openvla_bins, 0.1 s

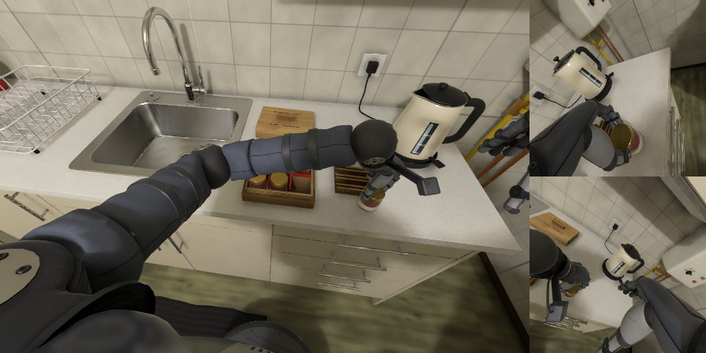R 344 -6 317, 0 65 76, 35 -71 61, 96, tips 15 -12 123, 21 106 124, 4 106 125, -13 107 122, -28 104 102. L 273 35 538, 0 65 76, -83 43 -36, 41, tips 15 -17 125, 24 -74 125, 6 -73 126, -10 -40 60, -21 -40 54. Camera 530, 0 -65 -76

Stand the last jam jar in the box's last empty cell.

128 128 128 128 128 128 255 128 128 128 128 128 128 128 128 128 128 128 128 128 128 128 127 120 120 128 128 128 70 128 128 128 128 128 128 128 128 128 128 127 127 128 127 127
